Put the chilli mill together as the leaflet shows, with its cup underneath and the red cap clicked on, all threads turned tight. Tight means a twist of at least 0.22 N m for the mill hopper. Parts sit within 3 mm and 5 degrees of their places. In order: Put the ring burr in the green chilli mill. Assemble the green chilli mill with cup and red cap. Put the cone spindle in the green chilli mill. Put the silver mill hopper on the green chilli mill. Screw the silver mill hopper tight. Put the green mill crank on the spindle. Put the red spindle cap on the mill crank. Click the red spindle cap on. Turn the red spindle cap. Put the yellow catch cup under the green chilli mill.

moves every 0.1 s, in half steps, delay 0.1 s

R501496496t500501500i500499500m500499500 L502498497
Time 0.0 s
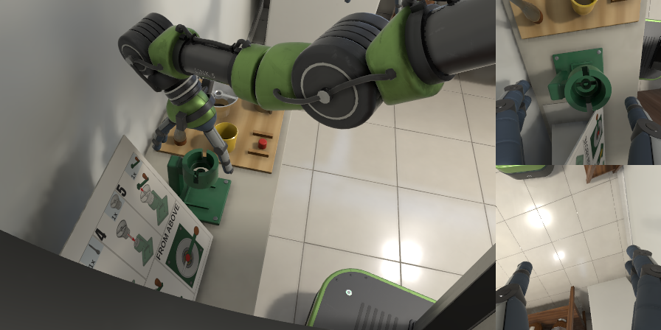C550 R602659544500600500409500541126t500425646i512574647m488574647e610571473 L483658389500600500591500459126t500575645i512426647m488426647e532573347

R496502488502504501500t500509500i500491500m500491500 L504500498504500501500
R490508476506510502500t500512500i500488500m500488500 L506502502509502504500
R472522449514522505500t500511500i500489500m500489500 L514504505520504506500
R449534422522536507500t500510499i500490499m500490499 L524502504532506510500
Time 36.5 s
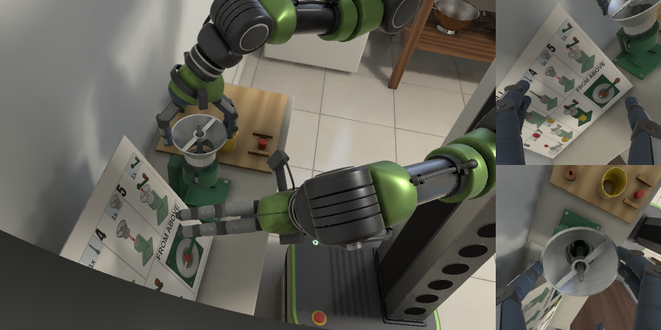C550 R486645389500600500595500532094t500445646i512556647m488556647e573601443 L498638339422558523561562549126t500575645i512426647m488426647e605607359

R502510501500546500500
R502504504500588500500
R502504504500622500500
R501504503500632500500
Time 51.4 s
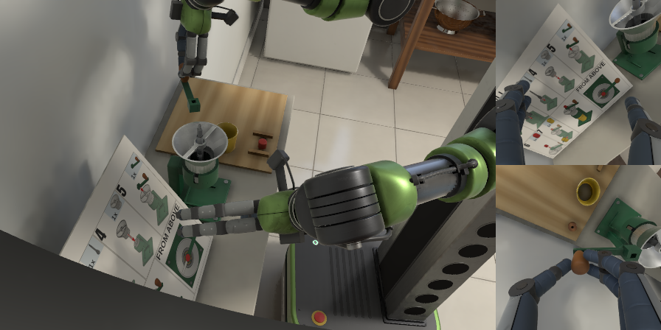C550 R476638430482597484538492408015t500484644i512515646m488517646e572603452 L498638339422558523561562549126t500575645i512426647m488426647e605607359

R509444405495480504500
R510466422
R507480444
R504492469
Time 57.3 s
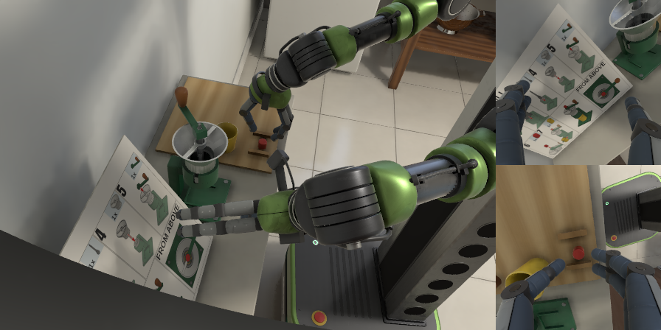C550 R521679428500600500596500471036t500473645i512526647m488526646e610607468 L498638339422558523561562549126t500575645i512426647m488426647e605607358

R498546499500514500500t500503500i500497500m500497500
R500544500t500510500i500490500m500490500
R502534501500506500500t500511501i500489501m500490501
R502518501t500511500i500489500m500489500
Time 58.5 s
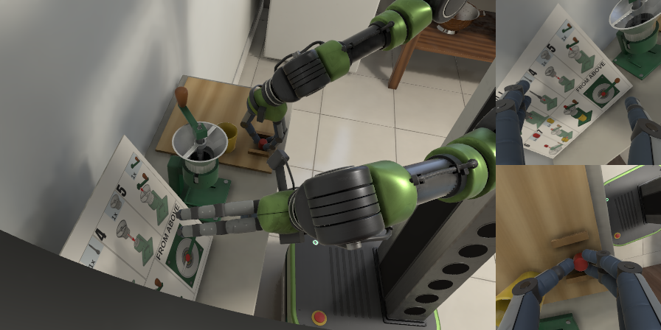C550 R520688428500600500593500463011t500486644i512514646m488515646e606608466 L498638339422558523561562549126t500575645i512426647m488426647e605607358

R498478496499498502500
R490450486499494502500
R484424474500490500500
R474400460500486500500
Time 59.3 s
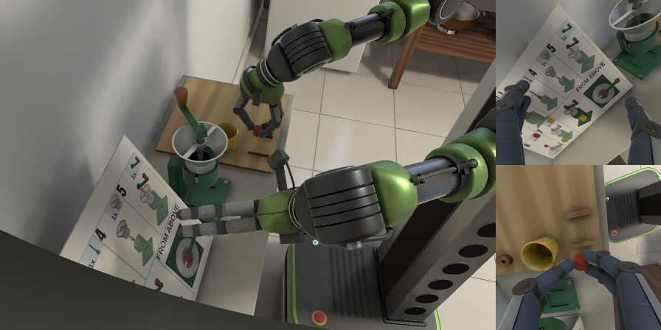C550 R515667420500600500596500473011t500486644i512514646m488515646e603608464 L498638339422558523561562549126t500575645i512426647m488426647e605607358

R456380441500476500500
R449388436500470500500
R442396429500462500500
R434404426500456500500
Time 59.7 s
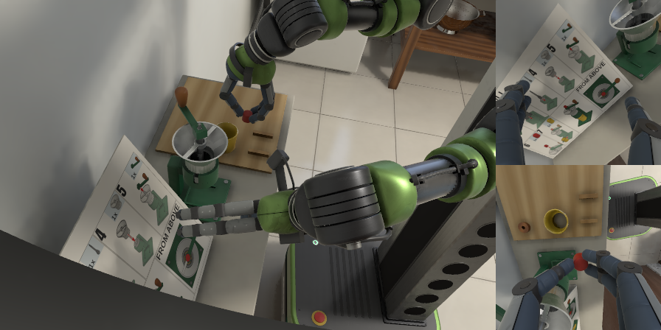C550 R507647410500600500599500486011t500486644i512514646m488515646e594607457 L498638339422558523561562549126t500575645i512426647m488426647e605607358

R426410423500454500500
R424424424500458500500
R426440428498464499500
R439462444498474499500
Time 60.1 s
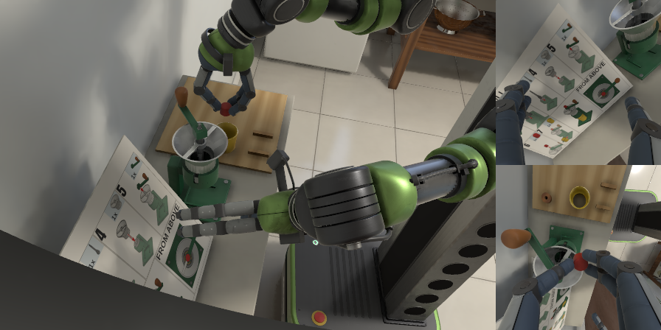C550 R495633398500600500599500511011t500486644i512514646m488515646e579604447 L498638339422558523561562549126t500575645i512426647m488426647e605607358

R455478460499484502500
R474490478499492502500
R490496490
hold
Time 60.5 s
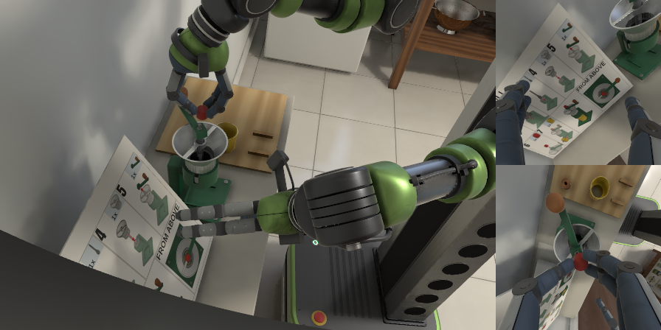C550 R486628389500600500597500523011t500486644i512514646m488515646e570600441 L498638339422558523561562549126t500575645i512426647m488426647e605607359

hold
hold
R501504503498500499500t500509497m500489496
R501508503498500496500
R499514504495500494500
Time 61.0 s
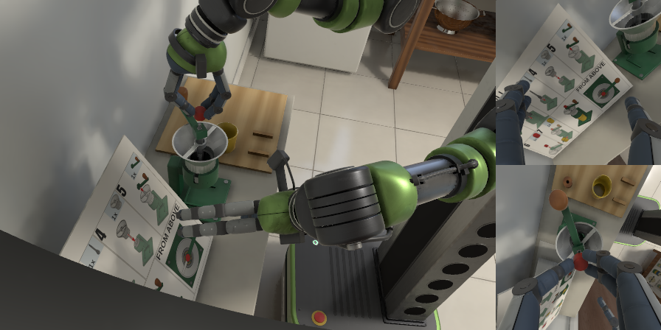C550 R486628389500600500597500523011t500486644i512514646m488515646e570600441 L498638339422558523561562549126t500575645i512426647m488426647e605607359

R498518506494500491500
R499522504493500493500
R501524503
R503522502
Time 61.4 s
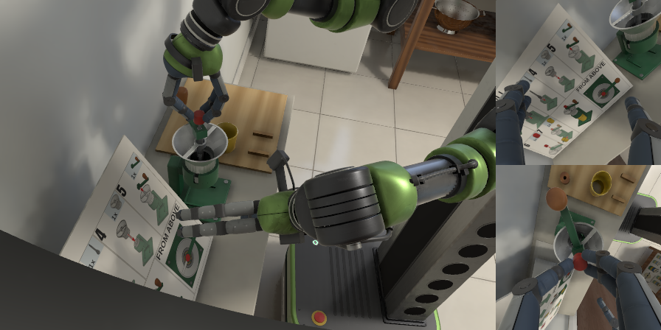C550 R485631389505600497597496524011t500486645i512513646m488514646e569600441 L498638339422558523561562549126t500575645i512426647m488426647e605607359

R503518502
hold
hold
hold
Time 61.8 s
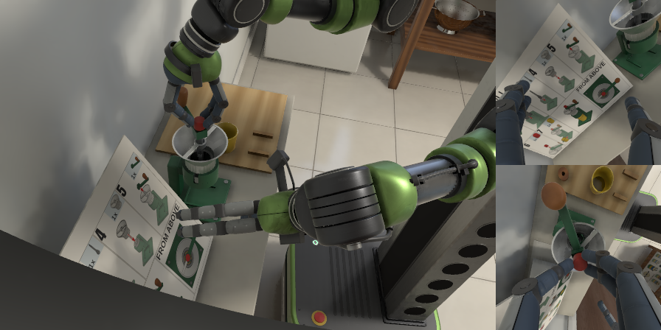C550 R485634389505600496597496524011t500486645i512513646m488514646e569600442 L498638339422558523561562549126t500575645i512426647m488426647e605607359

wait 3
R502500504t500505498i500496498m500495498
R502502504t500501500i500499500m500499500
R502500504t500498500i500502500m500501500
Rt500497500i500503500m500503500
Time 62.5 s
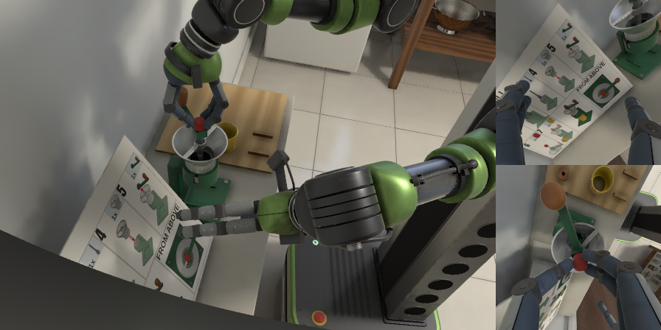C550 R485635389505600496597496524013t500485645i512514646m488515647e570600442 L498638339422558523561562549126t500575645i512426647m488426647e605607359

R501496503t500496500i500504500m500504500
R501492503
R503484499502500501500
R507478500503500502500t500504500i500496500m500496500
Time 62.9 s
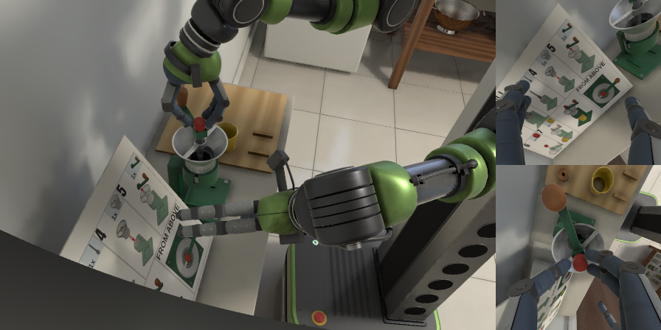C550 R485634389505600496597496524020t500481645i512517646m488519647e569600442 L498638339422558523561562549126t500575645i512426647m488426647e605607359

R507474500504500505500m500495500
R504476501i500495500m500495500
R504484501504500505500t500504500i500495500m500495500
R502494501t500504500i500495500m500495500
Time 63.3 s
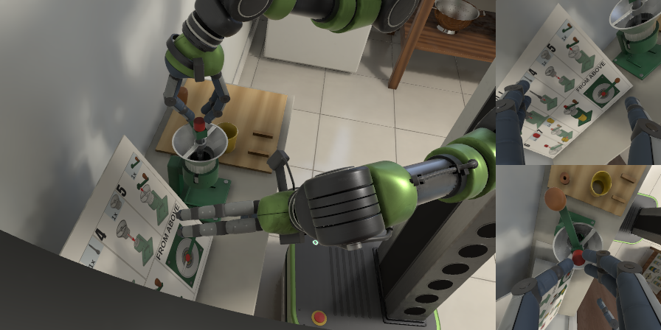C550 R486631389503600498597497523012t500485645i512513647m488515647e570600441 L498638339422558523561562549126t500575645i512426647m488426647e605607359

R502502501504500505500t500504500i500495500m500495500
R502510501t500504500i500495500m500495500
R503524502502500504500t500504500i500495500m500495500
R503538502t500504500i500496500m500495500
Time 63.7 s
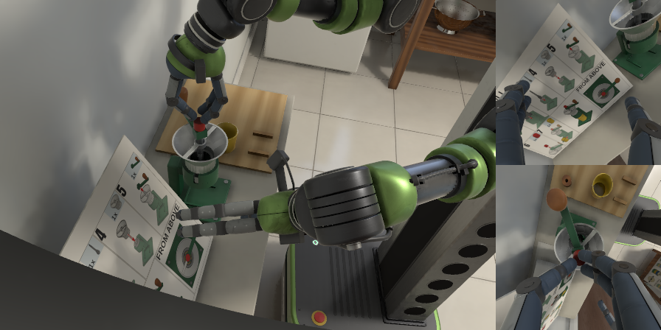C550 R486631389501600500597499523001t500490645i512508647m488509647e570600441 L498638339422558523561562549126t500575645i512426647m488426647e605607359

R502542504t500504500
R502546504t500503498i500497498m500497499
Rt500505497i500496498m500496499
R499540504
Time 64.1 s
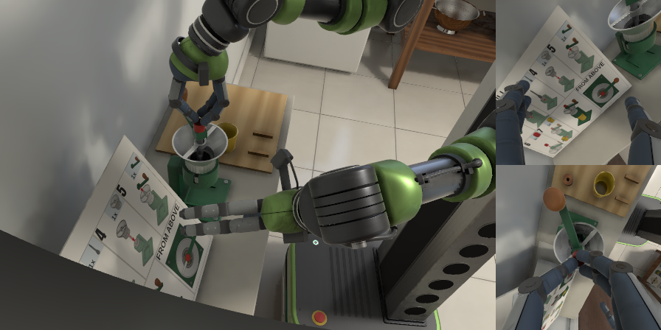C550 R486632389499600499597502524000t500491646i512505647m488507646e571600441 L499637339422558523561562549126t500575645i512426647m488426647e605607358

R499518504
R499498504m500497500
R499490504t500501500i500501500m500501501
R499488504t500494500i500509500m500507501
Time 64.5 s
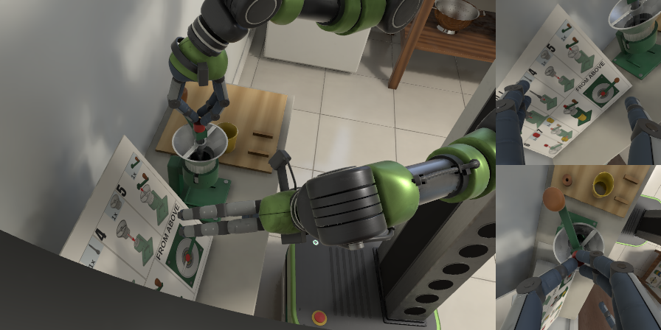C550 R486632389500600500597500523000t500491645i512505646m488508645e571600441 L498638339422558523561562549126t500575645i512426647m488426647e605607358

R501490503t500488501i500514501m500511501
R503494502i500513501m500511501
R506502502
R504508501t500497500
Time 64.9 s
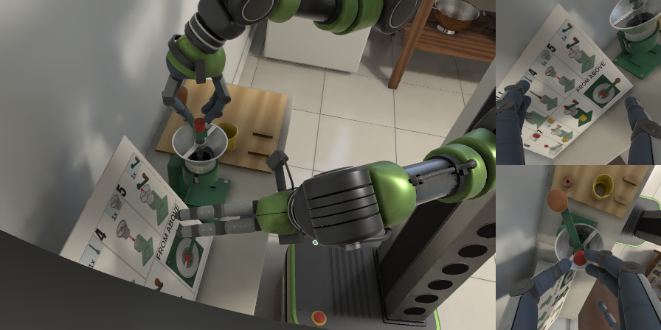C550 R486631389500600500597500523020t500481645i512517647m488518646e570600441 L498638339422558523561562549126t500575645i512426647m488426647e605607359

R502518501
R502522501t500504500i500495500m500496500
R501522503m500495500
R503516502t500505500i500495500m500495500
